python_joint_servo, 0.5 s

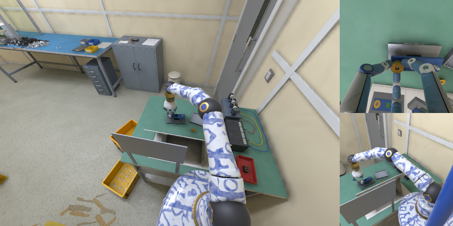R joints -8 68 45 56 -44 70 157, 608 284 71, 0 0 -100, -34 -94 0, 23, tips 0 -18 147, 18 10 146, -17 11 146. Torso joints 594. Base. Head 11 49. Camera 17 167 766, 65 13 -75, 20 -98 0
arm.servo_j([-0.146, 1.186, 0.782, 0.982, -0.767, 1.223, 2.733])
arm.gripper.move(0.023)
arm.move_thumb(0.000, -0.018, 0.147)
arm.move_index(0.018, 0.010, 0.146)
arm.move_middle(-0.017, 0.011, 0.146)
torso.move(0.594)
base.move(0.000, 0.000, 0.000)
head.move(0.200, 0.849)

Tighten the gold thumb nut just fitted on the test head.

arm.servo_j([-0.123, 1.206, 0.842, 0.982, -0.824, 1.244, 2.152])
arm.gripper.move(0.028)
arm.move_thumb(0.000, -0.021, 0.147)
arm.move_index(0.021, 0.011, 0.147)
arm.move_middle(-0.019, 0.011, 0.146)
